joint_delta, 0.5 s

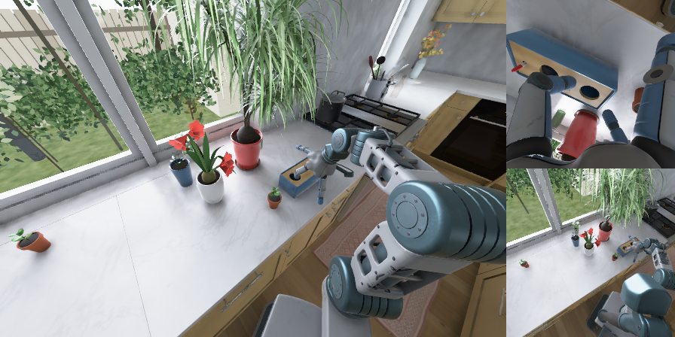R joints -12 -10 -4 115 -18 46 -99, 556 255 1053, 27 33 -90, -73 68 4, 70, tips 0 -45 158, 123 0 139, 0 44 158, -123 0 139. Torso joints 579. Base. Head 30 43. Camera 11 204 1555, 63 36 -69, 50 -87 0

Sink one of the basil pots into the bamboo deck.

R362475288693624493572501t500501500i501500499m500500500r499500499 B500500500
